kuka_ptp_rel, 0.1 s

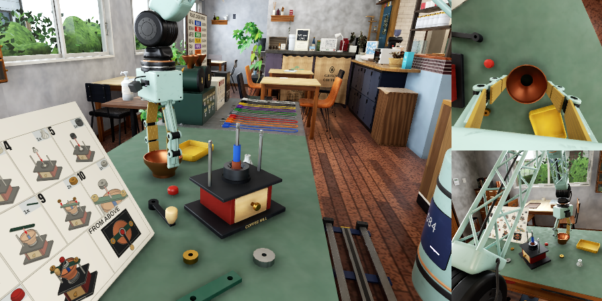R joints 8 46 98 0 36 -57, 832 -120 63, 0 0 -100, 75 -66 0, 111. Torso joints 145. Camera 503 674 380, 17 -93 -34, -98 -19 2

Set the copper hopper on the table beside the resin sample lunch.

PTP_REL {A1 0.00, A2 0.05, A3 -0.01, A4 -0.01, A5 -0.06, A6 0.00}
GRIP(132.3)
